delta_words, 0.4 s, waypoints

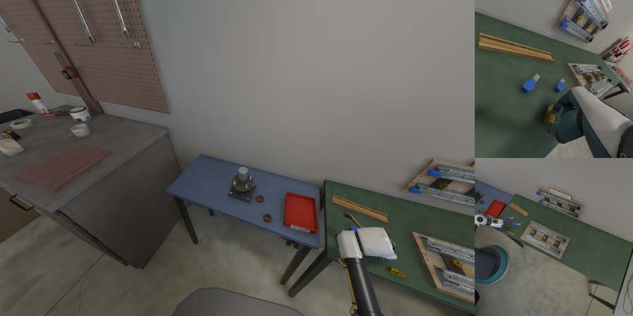R 491 672 239, 0 100 0, 96 0 27, 5, tips 15 32 124, 17 61 125, 6 44 69, -10 40 61, -21 40 55. Base. Camera 698, 0 64 77, 100 0 0

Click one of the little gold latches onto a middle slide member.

R right 20 up 60 close 5t504529487i504472486m500500497r500500497l500501497 B500500500
